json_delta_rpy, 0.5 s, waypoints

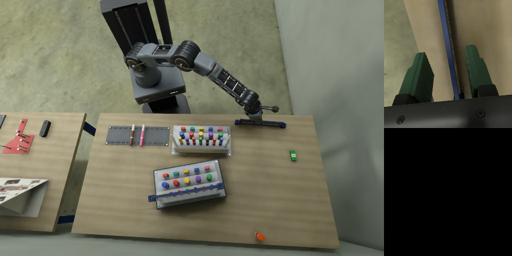R 481 527 972, 17 43 -88, 93 -37 0, 41. Base. Camera 834 122 1934, -38 4 -92, 26 96 -6

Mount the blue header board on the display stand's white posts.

{"arm": {"position": {"x": 11.8, "y": 31.9, "z": -66.0}}, "base": {"forward": 0.1, "left": 0.0, "turn_left": 0.0}}
